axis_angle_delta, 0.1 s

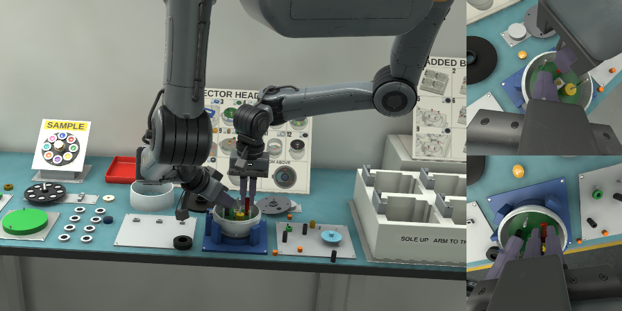R 247 43 101, 1 -1 -100, -37 -93 1, 10. L 259 91 92, 31 -69 -66, -91 -41 0, 0. Base. Camera -968 487 780, 87 -29 -40, -30 -95 4

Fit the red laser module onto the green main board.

right position: 0.0 0.0 -0.5; rotation: 0.88 0.15 0.45 0.1; gripper: 0.0
left position: 0.0 -0.1 -0.5; rotation: -0.03 0.07 -1.00 0.3; gripper: 0.0
base: 0.0 0.0 0.0
